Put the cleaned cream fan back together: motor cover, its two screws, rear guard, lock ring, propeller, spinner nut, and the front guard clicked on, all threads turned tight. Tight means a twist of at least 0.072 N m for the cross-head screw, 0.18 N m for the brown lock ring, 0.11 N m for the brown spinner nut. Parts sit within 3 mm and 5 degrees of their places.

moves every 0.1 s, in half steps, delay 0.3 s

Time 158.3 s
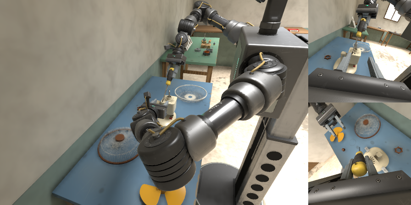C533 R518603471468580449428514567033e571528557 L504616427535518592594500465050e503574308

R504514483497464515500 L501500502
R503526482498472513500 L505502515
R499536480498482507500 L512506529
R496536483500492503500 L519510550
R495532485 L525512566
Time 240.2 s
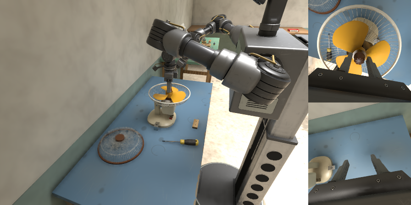C533 R529632555448584514527501596066e612550579 L517625474499600500510500599042e505535418

L502500499500390500500e499500498
L500500500500390500500e503494500
L500500500500390500500
L500500500500392500500e500500500
L500500500500390500500e499500498
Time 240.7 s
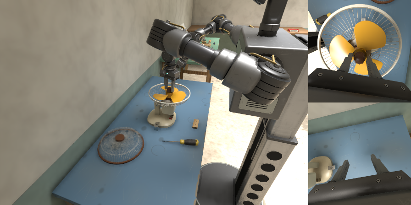C533 R529632555448584514527501596066e612550579 L517625474500600500423500563042e505535418

L499500498500390500500e503492500
L500500500500414500500
L500498500500456500500
hold
hold
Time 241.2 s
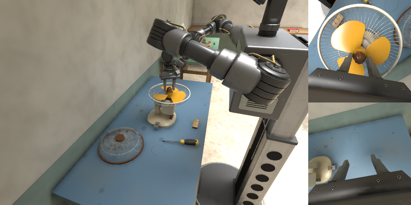C533 R529632555448584514527501596066e612550579 L517626474500600500404500473042e505535418

L502500499500500500476
hold
hold
hold
hold
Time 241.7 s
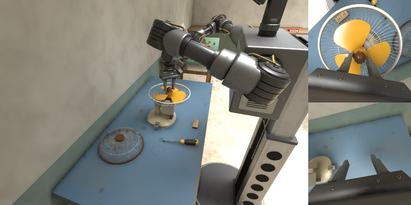C533 R529632555448584514527501596066e612550579 L517625474500600500408500462041e505535418

hold
L500500500500524500500e505490503
L500500500500566500500
L500500500500596500500
L500500500500606500500e513472502
L500500500500608500500
